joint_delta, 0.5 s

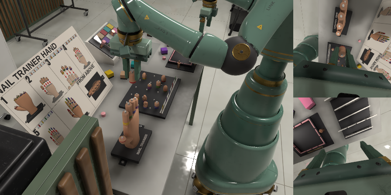R joints 6 -1 -9 100 48 -132 57, 366 -189 106, 0 0 -100, 0 -100 0, 110. L joints 14 47 6 92 100 -139 -30, 381 503 240, -1 -1 -100, 99 16 -1, 21. Torso joints 497. Base. Camera 46 1017 693, 36 -65 -67, -87 -49 1

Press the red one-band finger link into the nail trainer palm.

R500499500501500499500500 L477559606387495519333479 B500500500
